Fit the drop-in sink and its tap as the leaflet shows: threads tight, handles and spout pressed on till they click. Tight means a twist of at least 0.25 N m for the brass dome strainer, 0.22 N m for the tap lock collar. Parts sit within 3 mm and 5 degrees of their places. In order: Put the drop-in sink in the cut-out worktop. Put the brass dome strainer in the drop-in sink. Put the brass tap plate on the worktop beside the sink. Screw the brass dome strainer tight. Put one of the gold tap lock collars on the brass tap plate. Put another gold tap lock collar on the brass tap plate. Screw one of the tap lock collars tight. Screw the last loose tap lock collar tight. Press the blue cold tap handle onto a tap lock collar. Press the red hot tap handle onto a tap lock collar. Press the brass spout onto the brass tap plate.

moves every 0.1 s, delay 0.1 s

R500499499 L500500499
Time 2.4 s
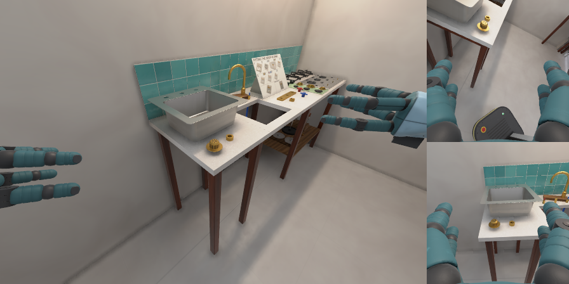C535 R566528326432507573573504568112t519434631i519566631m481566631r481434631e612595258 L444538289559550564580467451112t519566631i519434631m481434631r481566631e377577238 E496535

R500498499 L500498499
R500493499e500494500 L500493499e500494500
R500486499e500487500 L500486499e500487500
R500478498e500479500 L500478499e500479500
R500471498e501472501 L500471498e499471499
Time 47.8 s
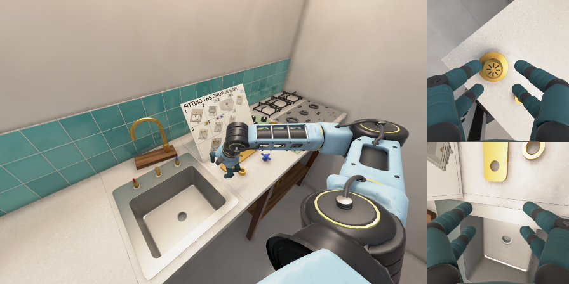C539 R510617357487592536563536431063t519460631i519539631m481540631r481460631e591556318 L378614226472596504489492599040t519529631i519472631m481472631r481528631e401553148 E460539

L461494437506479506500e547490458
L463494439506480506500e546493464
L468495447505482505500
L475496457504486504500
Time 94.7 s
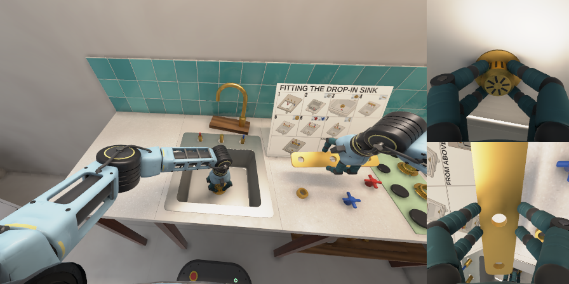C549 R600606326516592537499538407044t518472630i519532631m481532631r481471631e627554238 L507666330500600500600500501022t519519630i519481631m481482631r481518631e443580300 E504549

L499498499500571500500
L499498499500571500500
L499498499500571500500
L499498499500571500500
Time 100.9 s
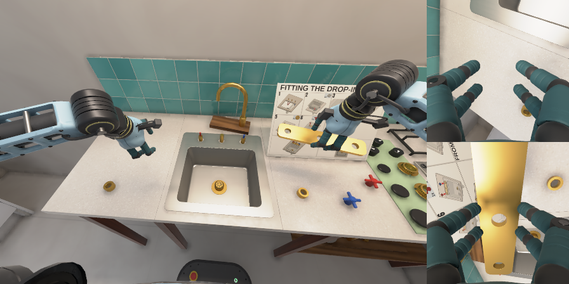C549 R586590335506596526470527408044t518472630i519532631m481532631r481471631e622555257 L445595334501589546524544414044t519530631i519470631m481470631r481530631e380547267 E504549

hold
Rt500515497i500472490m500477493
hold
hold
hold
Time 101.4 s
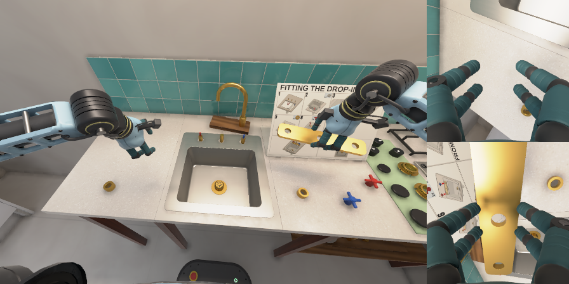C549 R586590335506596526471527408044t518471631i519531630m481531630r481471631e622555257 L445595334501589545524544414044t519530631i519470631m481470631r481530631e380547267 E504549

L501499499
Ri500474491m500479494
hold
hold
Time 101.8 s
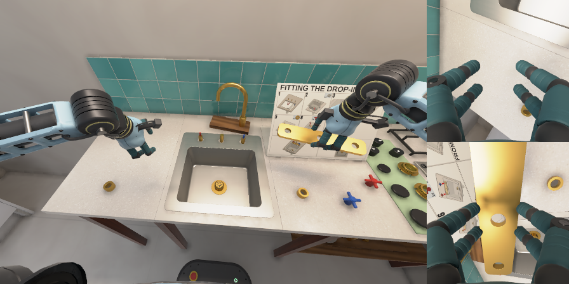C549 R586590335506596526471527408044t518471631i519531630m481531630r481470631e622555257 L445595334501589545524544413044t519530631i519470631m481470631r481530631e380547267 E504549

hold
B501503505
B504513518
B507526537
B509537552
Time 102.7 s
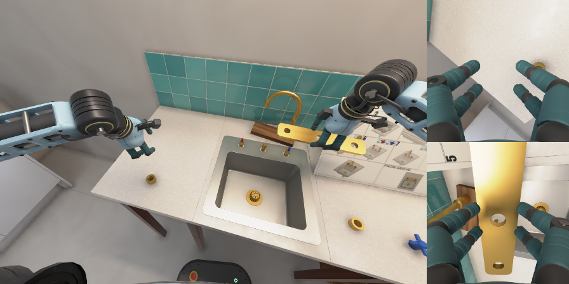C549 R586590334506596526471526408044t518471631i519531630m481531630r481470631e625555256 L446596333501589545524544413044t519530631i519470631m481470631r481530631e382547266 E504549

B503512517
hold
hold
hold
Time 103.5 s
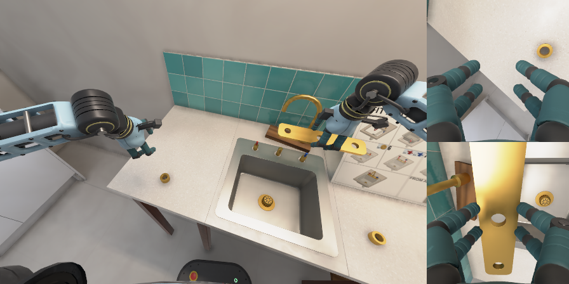C549 R586590335506596526471527408044t518471631i519531630m481531630r481470631e623555257 L445595334501589545524544413044t519530631i519470631m481470631r481530631e380547267 E504549

hold
hold
hold
hold
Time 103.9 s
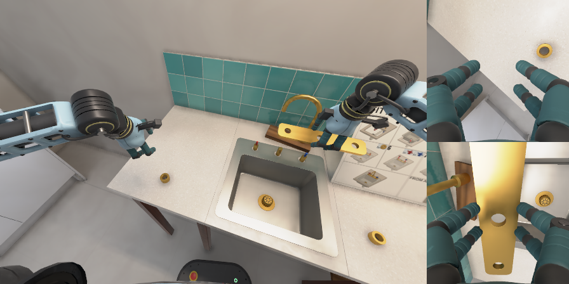C549 R586590335506596526470527408044t518471631i519531630m481531630r481470631e622555257 L445595334501589546524544413044t519530631i519470631m481470631r481530631e380547267 E504549

R495502488
R490506475
R484513460
R479520451
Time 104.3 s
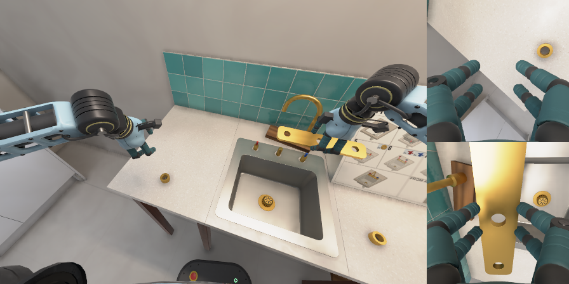C549 R583592329506596526470527408044t518471631i519531630m481531630r481470631e624555253 L445595334501589545524544413044t519530631i519470631m481470631r481530631e380547267 E504549

R479531459
R483539476
R493539508
R504533536
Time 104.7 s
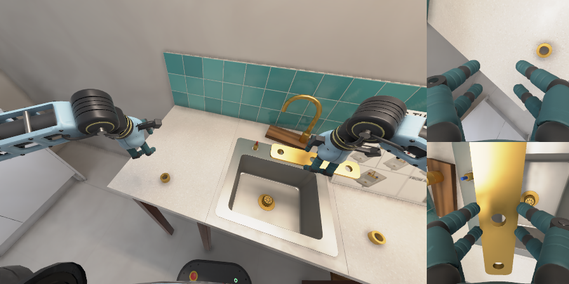C549 R578603321506596527471527408044t518471631i519531630m481531630r481470631e625557249 L445595334501589546524544414044t519530631i519470631m481470631r481530631e380547268 E504549

R513526555
R517520564
R519516566
R518513564e477509539
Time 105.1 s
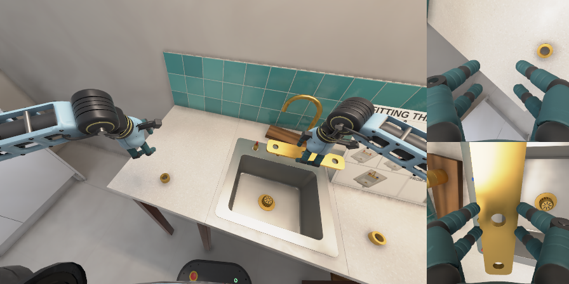C549 R583611339505597525470526408044t518471631i519531630m481531630r481470631e620562260 L445595334501589545524544413044t519530631i519470631m481470631r481530631e380547267 E504549

R516510555e477506536
R513508544e480503529
R508504527
hold
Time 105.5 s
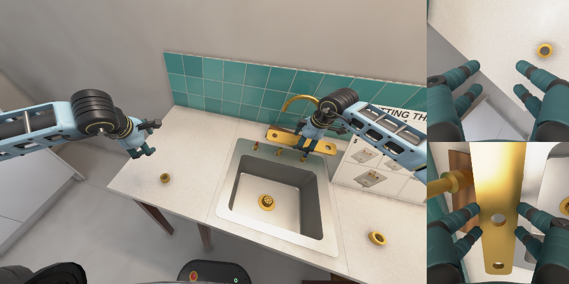C549 R587615354505597525470525408044t518471631i519531630m481531630r481470631e615563268 L445595333501589546524544413044t519530631i519470631m481470631r481530631e380547267 E504549

R501498504
hold
hold
hold
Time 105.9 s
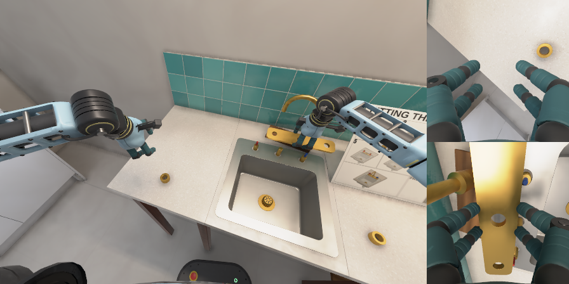C549 R588615356506596526471527408044t518471631i519531630m481531630r481470631e613563270 L445595334501589546524544414044t519530631i519470631m481470631r481530631e380547267 E504549

hold
R500498499
R500497499
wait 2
R500498499
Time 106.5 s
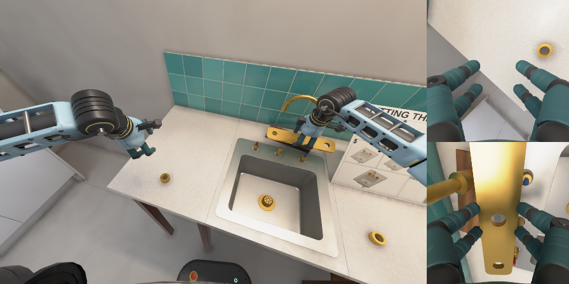C549 R588615356506596526471527408044t518471631i519531630m481531630r481470631e613563270 L445595334501589545524544413044t519530631i519470631m481470631r481530631e380547267 E504549

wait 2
R492499498496500501500
R483500498492501502500
R473502497488501503500
R467503497485501503500t500517495i500474492m500480495r500521494
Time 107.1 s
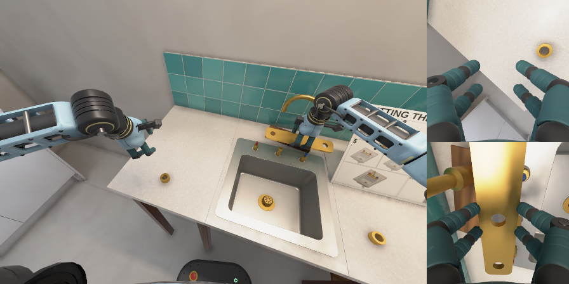C549 R584615356504598520469520407044t518471631i519531630m481531630r481470631e610564274 L445595334501589546524544414044t519530631i519470631m481470631r481530631e380547267 E504549

R465505496485500503500
R468508496485500503500
R476513497489500503500
R484517497493500502500
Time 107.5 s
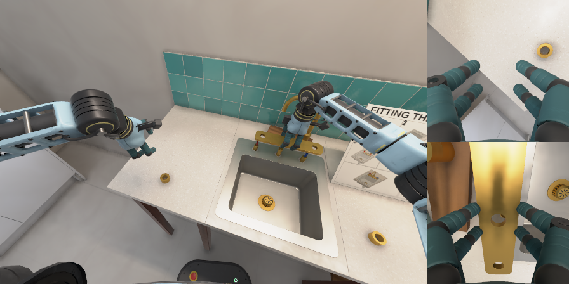C549 R575618355501600505469505405044t518471631i519531630m481531630r481470631e604564280 L445595333501589545524544413044t519530631i519470631m481470631r481530631e380547267 E504549

R492519498
R497519498
R499519498
R500519498500500500500
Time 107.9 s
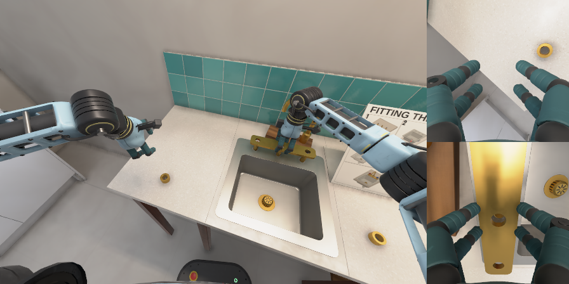C549 R572625354500600500469500405044t518471631i519531630m481531630r481470631e600567283 L445595333501589545524544413044t519530631i519470631m481470631r481530631e380547267 E504549

R500519499
R500519499
R500519499
R500522499
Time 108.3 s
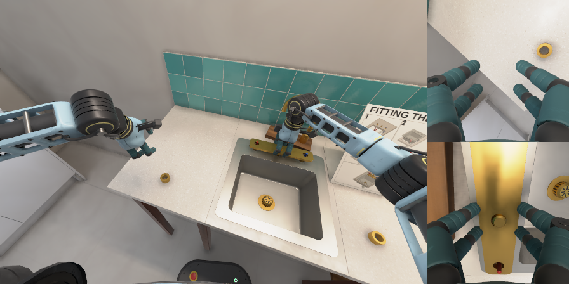C549 R572630355500600500469500405044t518471630i519531630m481531630r481471631e599569283 L445595334501589546524544414044t519530631i519470631m481470631r481530631e380547267 E504549

R500513500
hold
hold
hold
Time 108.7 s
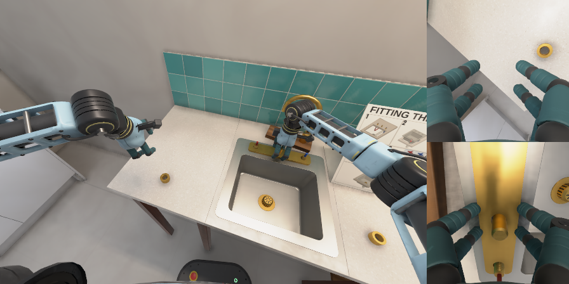C549 R572635355500600500469500405044t518471630i519531630m481531630r481471631e598571283 L445595334501589545524544413044t519530631i519470631m481470631r481530631e380547267 E504549

R499499499
hold
E493500
E473498
E443495
E410491
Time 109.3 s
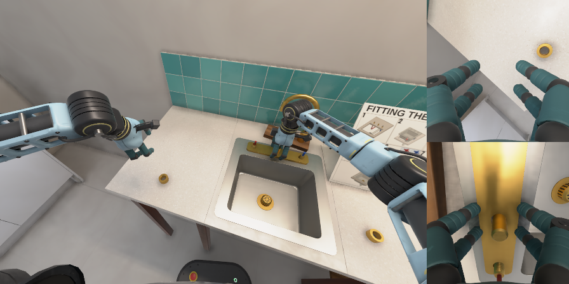C549 R568635357500600500472500404044t518471630i519531630m481531630r481471631e596571285 L442595332500589546527544414044t519530631i519470631m481470631r481530631e379547263 E503549

E380489
E359487
E348486
E349486
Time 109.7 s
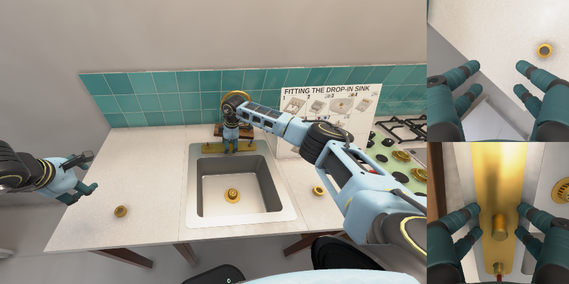C546 R507636372500600500515500401044t518471630i519531630m481531630r481471631e563572320 L404596296480589541561544434044t519530631i519470631m481470631r481530631e376548207 E477546

E362487
E385489
E417492
hold
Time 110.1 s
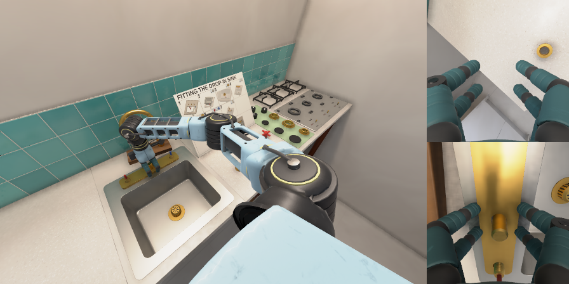C543 R419637346500600500572500431044t518471630i519531630m481531630r481471631e495573339 L383597223459589520588544484044t519530631i519470631m481470631r481530631e415549135 E440543

hold
hold
hold
hold
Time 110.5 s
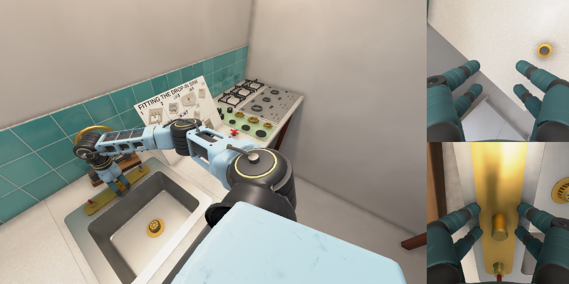C542 R406638336500600500580500440044t518471630i519531630m481531630r481471631e482573337 L384597209457589516590544495044t519530631i519470631m481470631r481530631e426549126 E433542

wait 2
R501499499t500511498i500483496m500486497r500514497 L504502500502494498500t500496500i500505500m500505500r500495500
Rt500502500i500496500m500497500r500503500 L507505500504488496500
Rt500498500i500502500m500502500r500498500 L511509501507479494500t500495500r500495500
Rt500496500i500503500m500503500r500496500 L514512501509472492500t500498500m500504499
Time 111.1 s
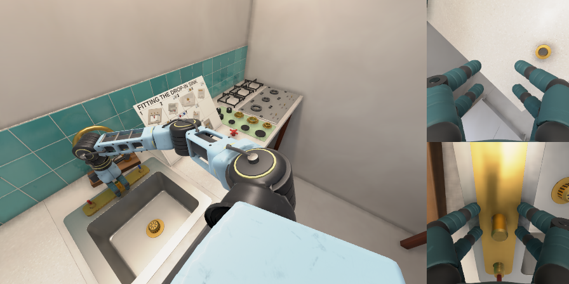C542 R406638336500600500580500440045t519471631i519532630m481532630r481470631e482573337 L385598209458590515591543500039t519528631i519472631m481473631r481528631e426549126 E433542

Rt500493500i500506500m500506500r500493500 L516515502510467490500t500495499i500508498m500509497r500491498
R501498500t500493500i500507500m500507500r500493500 L517516502511465489500t500498500i500503499m500504499r500496499
R501488500i500504500m500504500 L517516502511464489500t500494499i500509498m500509498r500491498
R502475500i500501500r500497500 L518516502511464489500t500501501i500498501m500496501r500503501
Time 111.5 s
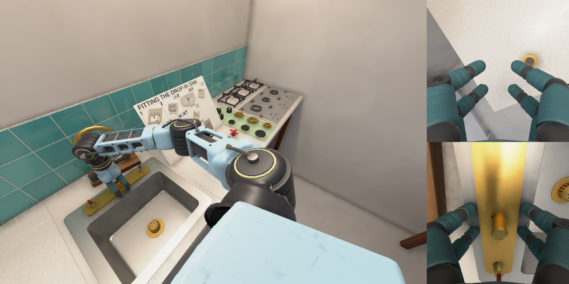C542 R405637336500600500580500440058t519463631i519538631m481538631r481464631e482573337 L390603210463592511587530538029t519523630i519478630m481480630r481521630e423551129 E433542

R506458501501499500500r500499500 L518516502511463489500
R513447502502498501500 L519516502511463489500
R529448505506494504500 L518516502511464489500i500497501
R545456508510490507500 L518515502511466489500
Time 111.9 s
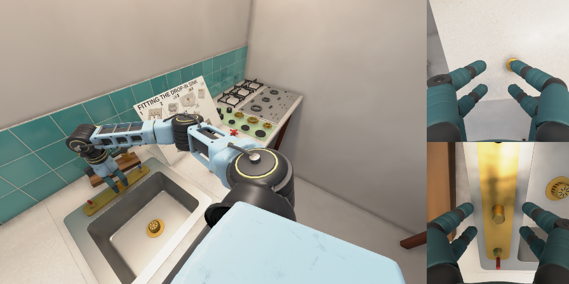C542 R407627336499600501580501440060t519462631i519538631m481539631r481462631e484570340 L395608211470595509571516569030t519524631i519477631m481477630r481523631e423552130 E433542

R560466512513487509500 L515513502509471491500e499502500
R568474513514485510500 L512510502507477493500
R571479513514484509500 L508506501504485496500
R572482512513484508500
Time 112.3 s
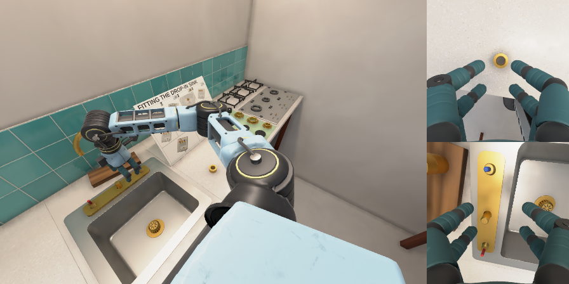C542 R424614340487598514587519454060t519462631i519538631m481539631r481462631e510563351 L400614211477597510542500591032t519524631i519476631m481476631r481524631e422554130 E433542

R572485512512483506500
R572488513510483503500
R572491513507483500500
R572495514505484497500e579472476
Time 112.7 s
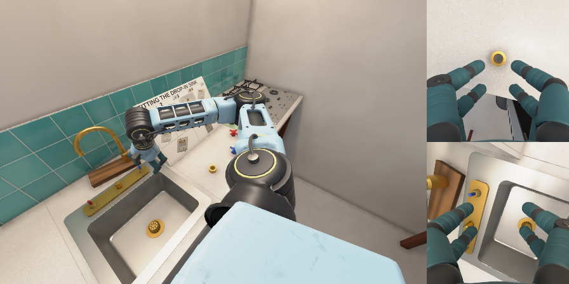C542 R446609345476594524592530473060t519462631i519538631m481539631r481462631e537555350 L400614212478597510538499593032t519524631i519476631m481476631r481524631e422554130 E433542

R572498514502484494500
R572502514500484491500
R572505514498484488500
R571508514496484486500
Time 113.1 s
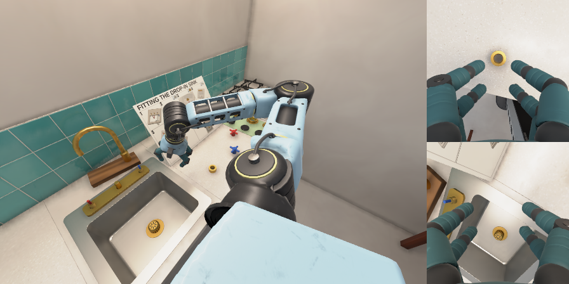C542 R466608349477594523596527489060t519462631i519538631m481539631r481462631e554548343 L400614212478597510538499593032t519524631i519476631m481476631r481524631e422554130 E433542

R569510515495485485500
R566510514495486484500
R557508512496488486500
R546506510497490489500
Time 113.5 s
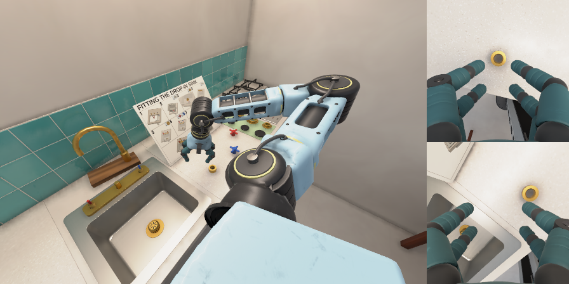C542 R490612354490598515599510506060t519462631i519538631m481539631r481462631e569539329 L400614212478597510538499593032t519524631i519476631m481476631r481524631e421554130 E433542

R530504505498494493500e508496488
R516502502499497496500
hold
hold
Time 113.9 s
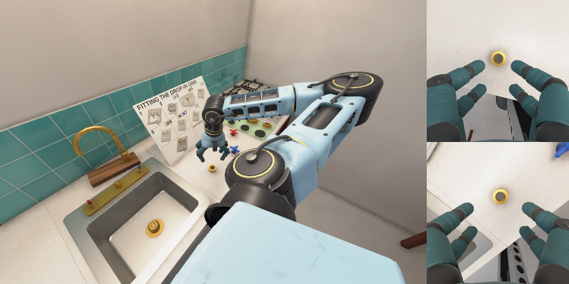C542 R499613356496599512599502513060t519462631i519538631m481539631r481462631e572538326 L400613212478597510538499593032t519524631i519476631m481476631r481524631e421554130 E433542

hold
hold
R500509502498500499500t500512500i500488500m500488500r500512500 L500505500500498498500
R500520505495500499500 L498510501499495495500
R499535508492500498500t500512500i500488500m500488500r500512500 L495518502498491491500
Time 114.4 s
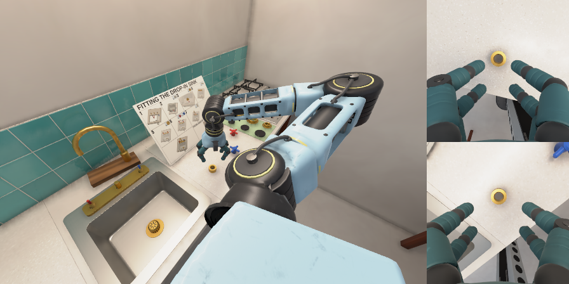C542 R500613357497599512599501513057t519464631i519537631m481537631r481463631e571538327 L400614212478597510538499593032t519524631i519476631m481476631r481524631e421554130 E433542

R499544511490500498500t500503500i500495500m500495500r500505499 L493523504496487488500e485502520
R499547509492500498500t500508498i500487497m500487497r500513496 L492528505495485486500
R500544506495500498500t500502500i500497500m500497500r500504499 L492532505495485486500
R501538502t500509498i500488497m500488497r500513497 L493536503496487489500
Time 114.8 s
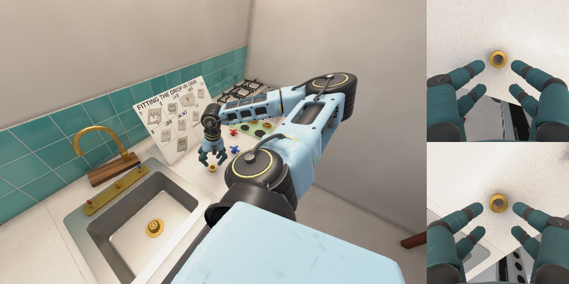C542 R499628360500600501599500513030t519477630i519523630m481523630r481478630e564542335 L398622213491599504524498597032t519524631i519476631m481476631r481524631e416555137 E433542

R501531499499500500500t500498501i500504501m500503501r500496502 L496539501497490492500
R501520498i500504501 L498537500499494495500
Ri500506502m500506502 L499532500
L500521499
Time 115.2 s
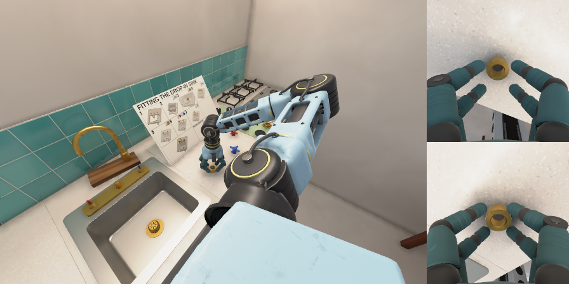C542 R499637360500600500599500513029t519477631i519522630m481522630r481478631e561543338 L396634214500600500513500599032t519524631i519476631m481476631r481524631e414560142 E433542

L501511499
hold
hold
hold
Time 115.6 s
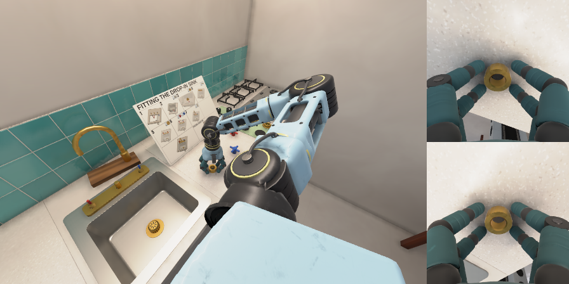C542 R499638360500600500599500513032t519476631i519524631m481524631r481476631e561543338 L396638214501600500513500599032t519524631i519476631m481476631r481524631e414561142 E433542

Rt500504500i500495500m500495500r500505500 L500500499t500495500i500505500m500504501r500495500
R501500499500499500500 L500500499500499500500
Rt500504500i500495500m500495500r500505500 Lt500495500i500505500m500504500r500495500
R501499499501500500500t500504500i500495500m500495500r500505500 L500500499499500501500t500495500i500505500m500505500r500495500
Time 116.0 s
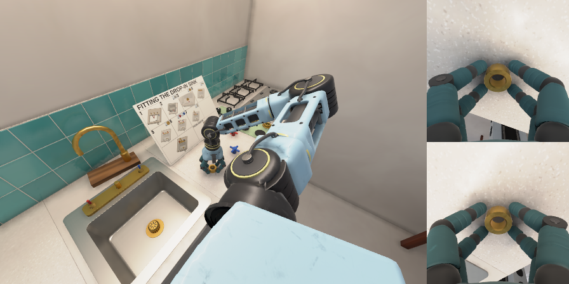C542 R499638360500600500599500514025t519479631i519521631m481521631r481479631e561543338 L396638214501600500513500599025t519520631i519479631m481479631r481520631e414561142 E433542

R501499499t500504500i500495500m500495500r500505500 Lt500495500i500505500m500506500r500495500
Rt500504500i500495500m500495500r500505500 L501500499500501501500t500495500i500505500r500495500
Rt500504500i500495500m500495500r500505500 Lt500495500i500505500m500505500r500495500
Rt500504500i500498500m500500499r500501500 Lt500499500i500501500m500501500r500499500
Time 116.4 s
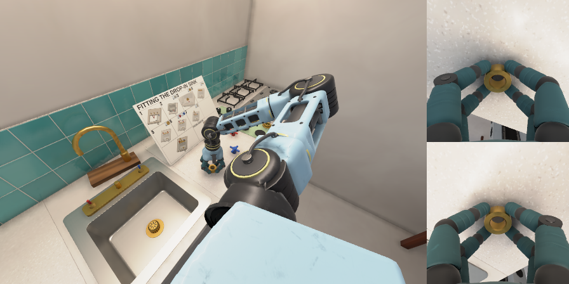C542 R499638360500600501599500513016t519483631i519516631m481516631r481484631e561543337 L396638214500600500513500599015t519515632i519484631m481484632r481516631e413561142 E433542

Rt500505498i500492497m500491497r500509497 Lt500494497i500510496m500510496r500491496
R501497499t500510495i500483492m500482492r500517492 L500498499t500488495i500518492m500519492r500482492
R501487499i500482492r500518492 L500488499t500484492i500524487m500525487r500476488
R500473499i500484493r500516493e509498492 L500474499500499500500i500523488m500523488r500478489
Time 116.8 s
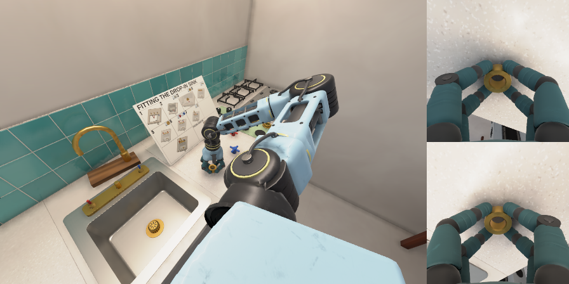C542 R500637360500600501599500513011t519486630i519513630m481514630r481487630e562543337 L396637214500600500513500599010t519513630i519486630m481486631r481514630e414561142 E433542

R495457495t500508497e511497490 L499457500501495500500i500522489m500522489
R487448489500498501500e510498491 L498447502501489500500t499487494
R472455477500496502500t499509497i500483492m500482492r500517492e499502501 L495454505502478501500
R458470467500494503500t499511496i500481491m500480491r500520491e488507512 L491469509503468501500
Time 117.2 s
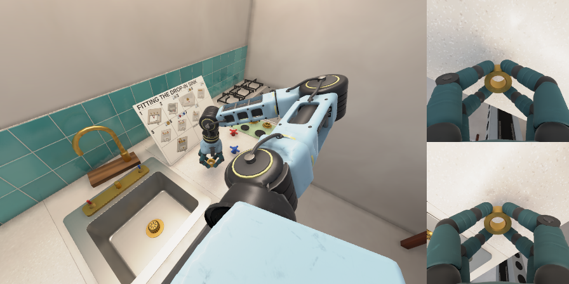C542 R496623357499600501599501515011t519486629i519513630m481514630r481487630e565542334 L395623215499600501503499600007t520511629i519488630m481487630r481514630e414556140 E433542

R447484459500493504500t499512495i500479490m500478489r500522489e475514522 L489484511504461502500
R443493456501493504500 L487493513505458502500
R441496454501493505500 L488496512505457502500
R442497453501492505500i500480490 L489497512505456502500
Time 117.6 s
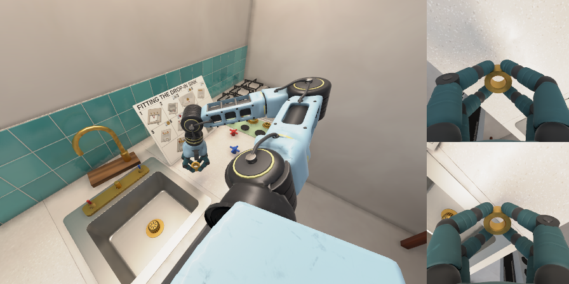C542 R479619344495600502597504522009t519487629i519512630m481513630r481487630e556547342 L392619219496600505460494591007t520511629i519488630m481487630r481514630e413555142 E433542

R442497453500492505500 L489497512505456502500
R442497453500492505500 L488498512506456501500e495498510
R441497454500493505500 L488498512506457501500
R441497454501493505500 L488498512507457501500
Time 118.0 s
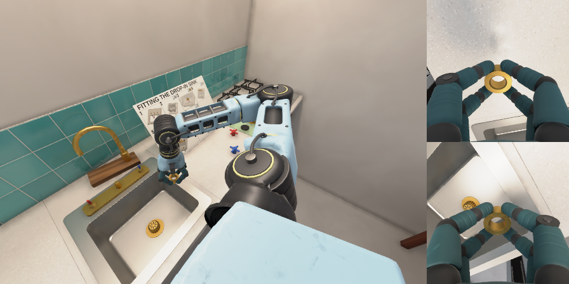C542 R462619332491600501595508530009t519487629i519512630m481513630r481487630e543553348 L388619222492599507426490567007t520511629i519488630m481487630r481514630e412556144 E433542

R441497453501493505500 L488497512507457501500
R442497453501492506500e430522502 L489497512508457500500
R442497453501492506500 L488497512508457500500
R442497454501492506500 L488497512509457500500
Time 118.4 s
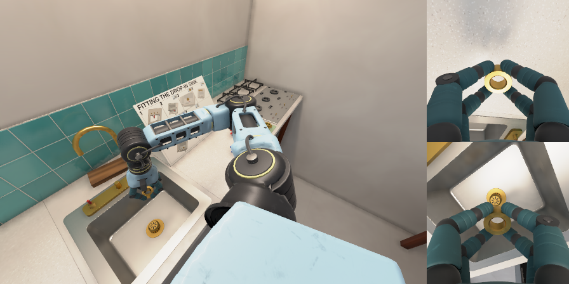C542 R443618317486599502592512537009t519487629i519512630m481513630r481487630e521562352 L384618226488599509404486524007t520511629i519488630m481487630r481514630e411556147 E433542

R442497454501492505500 L489498512509457499500
R441497454501492505500 L489498512510457499500
R441498454501492505500 L489497512509457499500
R442498454501493505500 L489497512509459500500
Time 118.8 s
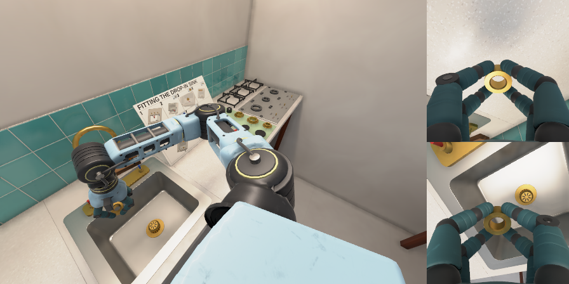C542 R422618301481598501587516547009t519487629i519512630m481513630r481487630e494568345 L379617231483598512405487471007t520511629i519488630m481487630r481514630e410557150 E433542

R442497455500493506500 L491497511508465500500
R444497457500493506500 L493498508507472500500e497500509
R452498463500493505500 L497498505504482500500
R462498471501495504500
